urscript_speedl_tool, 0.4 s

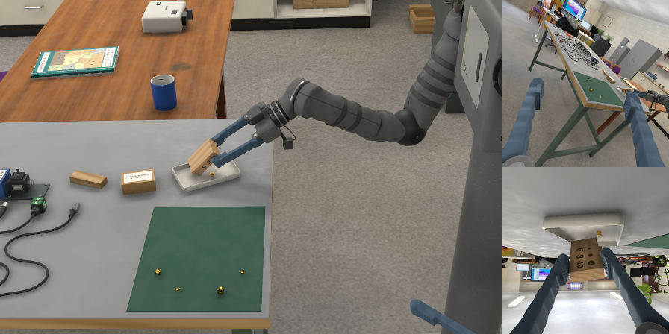R -123 875 1381, -86 49 -13, 25 18 -95, 48. L 181 747 635, -86 7 51, 45 -38 81, 124. Camera 932, -2 56 83, 100 4 0

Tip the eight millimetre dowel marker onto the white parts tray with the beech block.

speedl(in_tool([0.022, 0.002, 0.006, 0.04, -0.28, 0.35]), a=5) # right
rq_move(175) # right
speedl(in_tool([0.000, 0.000, 0.000, 0.00, 0.00, 0.00]), a=5) # left
rq_move(0) # left
